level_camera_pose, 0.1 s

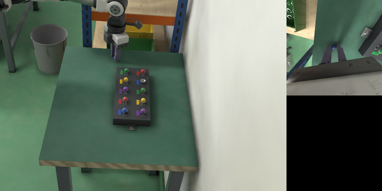R -36 884 1140, 0 100 0, 51 0 -86, 19. Camera 1701, 6 69 72, 100 -8 0
R491721535500600500551500414019

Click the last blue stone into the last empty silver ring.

R491721535500600500550500414000
